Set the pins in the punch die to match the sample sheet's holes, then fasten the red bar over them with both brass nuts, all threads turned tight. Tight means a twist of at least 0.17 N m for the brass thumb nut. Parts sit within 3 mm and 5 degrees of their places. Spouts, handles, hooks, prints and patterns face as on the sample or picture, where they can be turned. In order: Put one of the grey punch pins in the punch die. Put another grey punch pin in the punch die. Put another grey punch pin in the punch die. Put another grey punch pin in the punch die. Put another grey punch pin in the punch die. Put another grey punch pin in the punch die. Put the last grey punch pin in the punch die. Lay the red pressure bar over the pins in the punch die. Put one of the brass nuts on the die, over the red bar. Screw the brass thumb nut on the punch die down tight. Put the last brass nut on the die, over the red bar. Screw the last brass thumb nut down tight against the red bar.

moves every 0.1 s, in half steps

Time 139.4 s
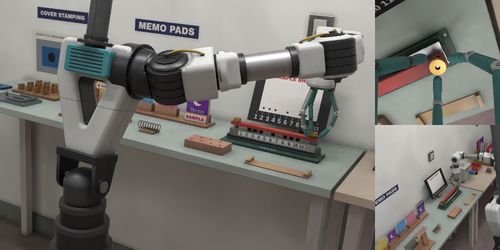C516 R604612641500600500518500402037t500475699i521512700m478513699e584539554

R496496499500350500500e501508503
R498498499500352500500
R498496499500352500500
R496498499502352501500e502508501
R496498499500352500500
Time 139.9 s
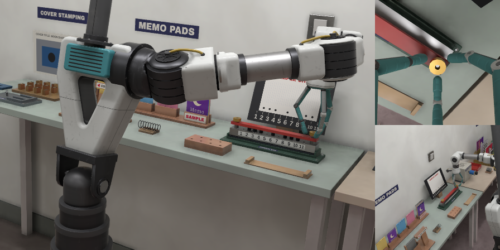C516 R604612641500600500594500466037t500475699i521512700m478513699e584540554

R498496499502352501500
R496494499500352500500
R498496499500352500500t500502500i497499500m502499500e501508503
R498498499501352498500t500507500i496498500m504498500
R498498499500366500500t500504500i496498500
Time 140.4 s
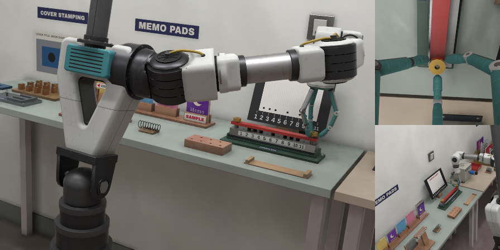C516 R604612641500600500577500564029t500480699i518511699m481511699e584541553

R496496499500444500500t500504500i496497500m504498500
R496496499500534500500t500504500i496498500m504498500e499498502
R496498499500606500500i497498500m504498500
R498498499500636500500t500502499i495498498m503498499
R498498499500646500500t500507497i487494495m510493496
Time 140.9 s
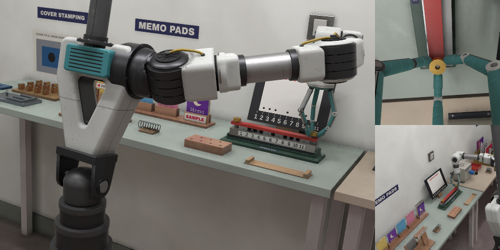C516 R604612641500600500594500534022t500482699i515508699m485510699e584541553

R497498501500648500500t500513495i480490492m517489493e499492504
R496496499500648500500t500517494i477488490m521487491
R496496499500648500500t500518494i475487490m523486490
R496496499500648500500
R496496499500648500500i475488489
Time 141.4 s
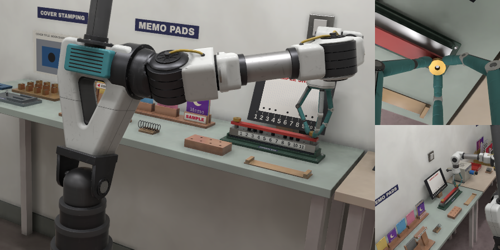C516 R604612641500600500577500436019t500484698i514507699m486509699e584540553

R496496499500648500500e499496502
R496496499500648500500
R496496499500648500500
R496496499500648500500
R496496499500648500500e499492504
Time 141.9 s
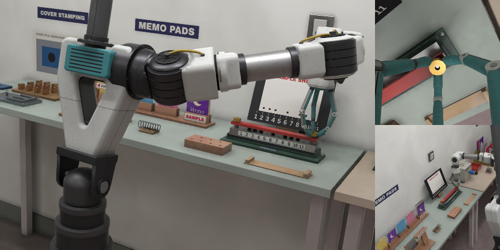C516 R604612641500600500484500401019t500484698i514507699m486509699e584539553

R496496501500648500500i474489489m523485489
R496496501500648500500
R496496501500648500500
R496496501500648500500
R496496501500648500500e501494504
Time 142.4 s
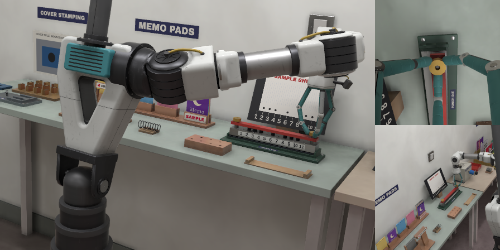C516 R604612641500600500407500464019t500484698i514507699m486509698e584538553

R496496501500648500500
R496496501500650500500t500516494i474490489
R496496501500650500500
R497496501500648500500e499494504
R497496501500648500500
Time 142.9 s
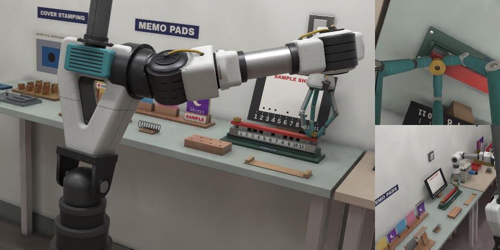C516 R604612641500600500422500563019t500484698i514507699m486509698e583536553

R497496501500648500500
R497496501500648500500e497492503
R497496501500640500500
R497496501500602500500
R498496499500558500500
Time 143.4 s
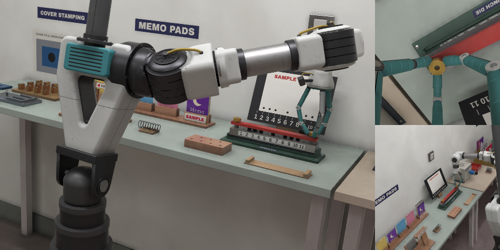C516 R604612641500600500502500600019t500484698i513507698m485508698e583534554

hold
hold
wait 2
R498494499t500508498i487495496m512493496
R498492499501492498500t500499500i499500500m500500501
R498492499501454498500i501500500m499500500
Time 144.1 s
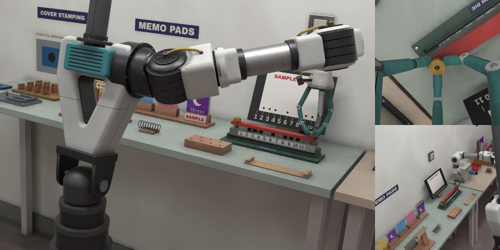C516 R604612641500600500507500600021t500483698i515508699m485509699e583534554

R498492499501410498500t500499500i501501500m499501500
R498494499500374500500t500499499i501501499m499501499e501510503
R498496499500358500500t500498499i502501499m498502499
R498498499498354499500t500495500i505503500m496503500
R496498499500352500500t500496502m496502501e503510503
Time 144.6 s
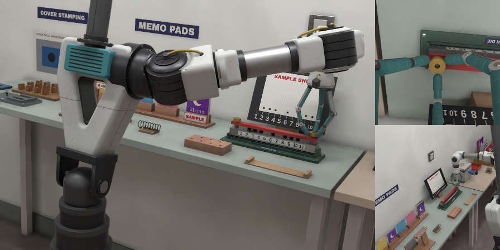C516 R604611641500600500434500575030t500478698i518510699m482511698e583535553

R496498499501352498500t500497502i504502501
R496498499500352500500i502501501m498501501
R496498501501352498500t500499500m499501500
R496498499500352500500i500501500e503508503
R496498499500352500500
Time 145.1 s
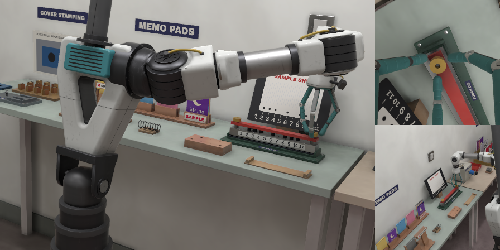C516 R604612641500600500402500481037t500475699i522512700m479513699e584537553

R498496499500352500500
R497496501501352498500
R498496499501352498500e502510501
R496498499501352498500
R496496499500352500500
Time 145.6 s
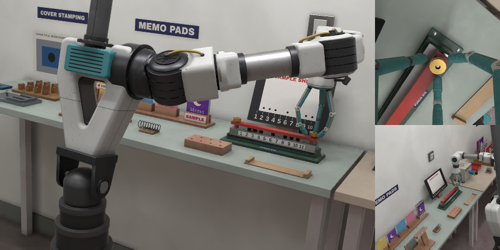C516 R604611641500600500466500406037t500475699i521513700m479513699e584538553

R496498499500352500500e501504503
R498498499500352500500
R496498499500352500500
R496496501500352500500
R496498499500352500500
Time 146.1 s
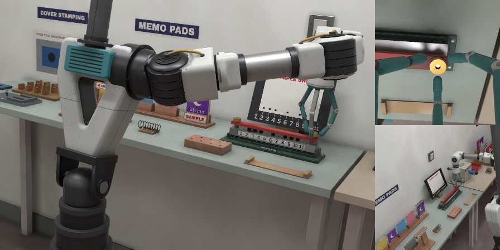C516 R604612641500600500564500423037t500475699i521513700m479513699e584539554

R498498499500352500500e501510503
R498496499500352500500
R496496499500352500500
R496496499500352500500e501506503
R498498499500352500500t500503500i498498500m502499500
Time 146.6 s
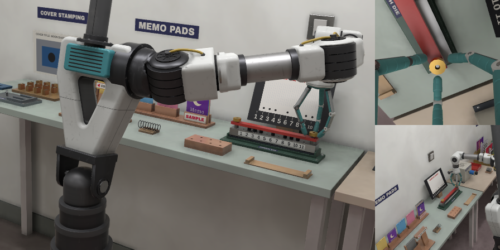C516 R604612641500600500599500517037t500475699i521513700m479513699e584541554

R498498499500352500500t500505500i496497500m504497500
R498498499500366500500t500505500i496497500
R496498499500444500500t500505500i496498500m504498500e500504500
R496498499500534500500t500505500i496498500m504498500
R496496499500604500500t500501499i498499499m502499499
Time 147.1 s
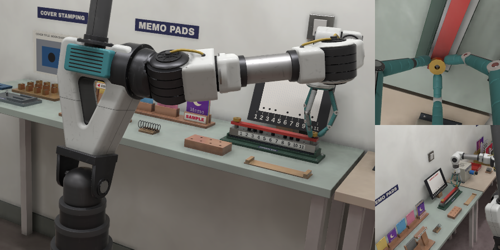C516 R604612641500600500569500573024t500482700i516509700m484510699e585542553

R498496499500636500500t500507498i491495497m508495497e499496502
R498498499500646500500t500513495i482491493m516489493
R498496499501648498500t500518493i476488490m522486490
R496496499501648498500t500518493i475488489m523485490e499494502
R496496499500648500500
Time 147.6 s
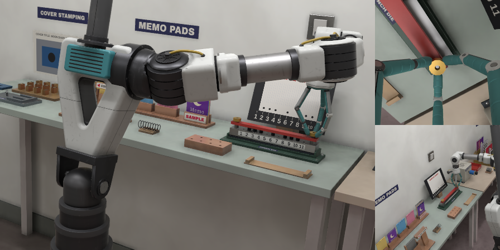C516 R604612641500600500598500483019t500484698i514507698m486509698e584541553

R496496499500648500500i476489490
R496496499500648500500
R496496499500648500500e498494499
R496494499500648500500
R496494499500648500500
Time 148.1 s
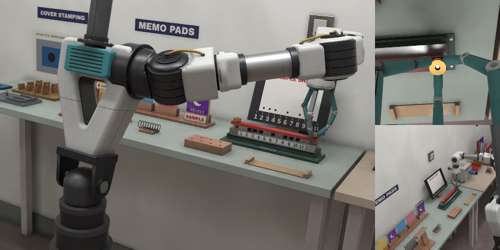C516 R604612641500600500535500406019t500485698i514507698m486509698e584539553

R496496499500648500500
R496496499500648500500i475490490m522484490e499496502
R494496498500648500500
R494496500500648500500
R494496500500648500500
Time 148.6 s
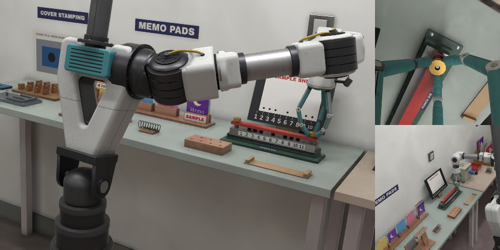C516 R604612641500600500437500423019t500485698i514507698m486509698e584538553

R496494501500648500500e499492504
R496494501500648500500
R495494502500648500500
R495496502500648500500
R495496502500648500500t500516495i475491490
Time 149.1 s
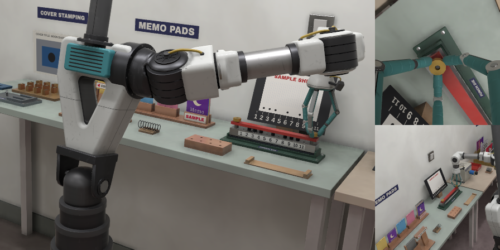C516 R604612641500600500401500516019t500485698i514507698m486509698e584537553

R495496502500648500500
R497496503500648500500
R497496501500648500500
R497496501500648500500
R497496501500642500500
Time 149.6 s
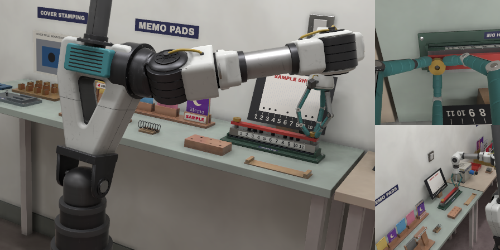C516 R604612641500600500463500593019t500484698i514508698m485508698e583536553

R499496502500602500500
R499496502500558500500
hold
hold
hold
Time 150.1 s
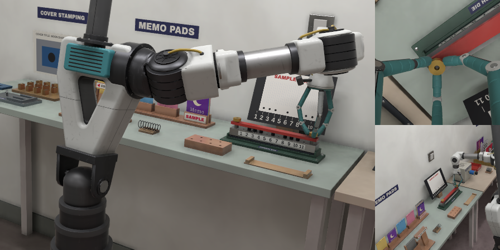C516 R604612641499600500508500600019t500484698i513508698m485508698e583536554

hold
R500494500t500509498i488495496m512493496
R500492500501492498500t500501500i500500501m500500501
R498492499501452498500t500499500i501501500m499500500
R498492499501408498500t500499499i501501499m499501499
R498494499500372500500t500499499i501501499m499501499
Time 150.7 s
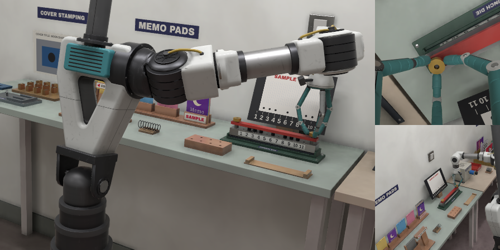C516 R604612641500600500488500599024t500481699i515509699m483508699e584537553

R498496499500358500500t500498500i502501500m498502500
R498498499500352500500t500495501i505503501m496503501
R498498499500352500500i505503501e499488504
R496498499500352500500m497502501
R496496499501352498500t500499500i502501500
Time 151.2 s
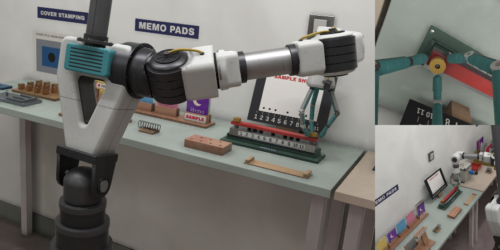C516 R604612641499600500409499542035t500476699i521512699m479512699e584537554

R496498499501352498500
R499498497501352498500e504508501
R498498499500352500500
R496496499500350500500
R496496499500350500500
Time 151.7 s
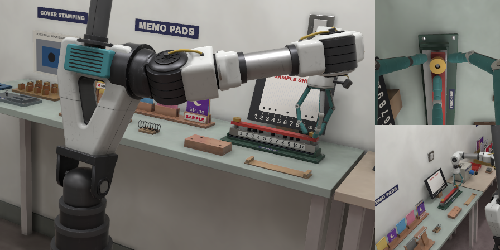C516 R604612641500600500412500452037t500475699i522512699m479512700e584538553

R498496499500352500500e500506500
R498496499501352498500
R496498501501352498500
R496498499500352500500
R496498499500352500500e502508505
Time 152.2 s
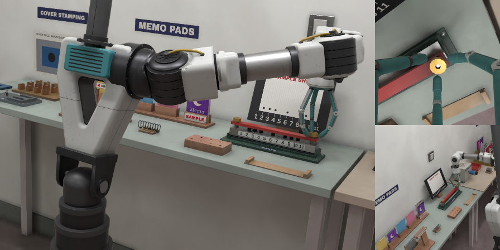C516 R604612641500600500508500400037t500475699i522512699m479512700e584539553

R498498499500352500500
R498496499500352500500
R496496499500352500500
R498496499500352500500e501508503
R496498499500350500500
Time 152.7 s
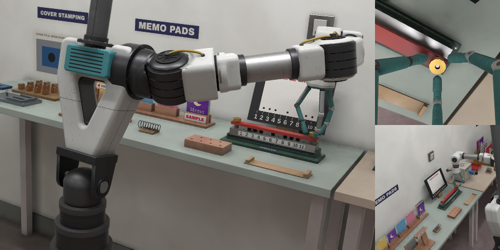C516 R604612641500600500590500457037t500475699i522512699m479512700e584540553

R496498499500350500500
R496498499500352500500e501508503
R498498499500352500500t500502500i498499500m503499500
R498496499500352500500t500505500i496498500m505497500
R498498499500366500500i496498500e501504504
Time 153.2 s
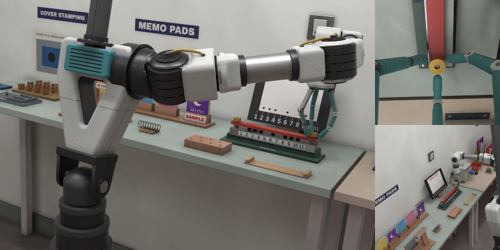C516 R604612641500600500583500556032t500478699i520511699m481511700e585541553

R498498499500444500500t500505500i496498500m505497500
R496496499500534500500t500505500i496498500
R496496499500606500500t500501500i499500500m501499500
R496496501500636500500t500507498i491495497m510494496
R498498499500646500500t500514494i481489492m520487491e499496502
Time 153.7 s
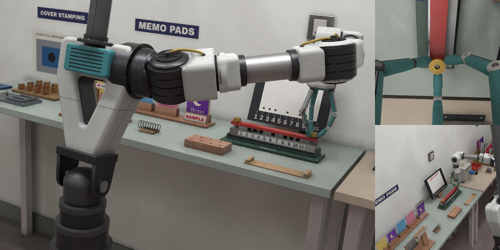C516 R604612641500600500590500544023t500482699i516509699m485509700e584541554

R496496499501648498500t500519492i475486489m526484488
R496496499501648498500t500518493
R496496501500648500500i477487490m523484489
R496496501500648500500m522482489e499494504
R496494501500648500500
